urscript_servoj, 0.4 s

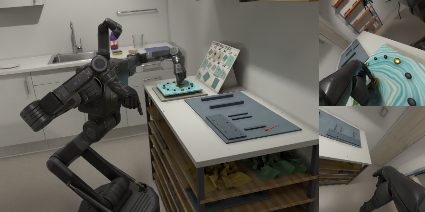R joints 129 91 -82 135 93 -92 44, 338 -338 186, 0 1 -100, 100 0 0, 65, tips 15 -9 124, 15 99 126, 7 44 74, -10 40 66, -21 39 60. L joints 111 111 -95 109 125 -80 -69, 293 460 52, 8 -5 -100, -43 90 -7, 2, tips 18 -34 106, 18 -57 108, 6 -45 63, -11 -42 56, -22 -42 51. Torso joints 207. Base. Camera 899 -1374 645, -36 86 -36, 93 35 -7
servoj([2.2577, 1.5807, -1.4276, 2.3524, 1.6163, -1.6089, 0.7759]) # right
rq_move(83) # right
set_thumb([0.015, -0.009, 0.124]) # right
set_index([0.015, 0.099, 0.126]) # right
set_middle([0.007, 0.044, 0.074]) # right
set_ring([-0.010, 0.040, 0.066]) # right
set_little([-0.021, 0.039, 0.060]) # right
servoj([1.9336, 1.9404, -1.6636, 1.8943, 2.1762, -1.3914, -1.1990]) # left
rq_move(250) # left
set_thumb([0.018, -0.034, 0.106]) # left
set_index([0.018, -0.057, 0.108]) # left
set_middle([0.006, -0.045, 0.063]) # left
set_ring([-0.011, -0.042, 0.056]) # left
set_little([-0.022, -0.042, 0.051]) # left
set_torso([0.207])
set_base([0.000, 0.000, 0.0000])

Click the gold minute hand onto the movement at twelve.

set_index([0.015, 0.103, 0.125]) # right
set_ring([-0.010, 0.040, 0.065]) # right
servoj([1.9319, 1.9405, -1.6621, 1.8946, 2.1767, -1.3902, -1.1990]) # left
rq_move(247) # left
set_thumb([0.018, -0.032, 0.106]) # left
set_index([0.018, -0.059, 0.108]) # left
set_middle([0.006, -0.044, 0.063]) # left
set_ring([-0.010, -0.043, 0.056]) # left
set_little([-0.022, -0.042, 0.052]) # left
set_base([0.000, 0.000, 0.0002])
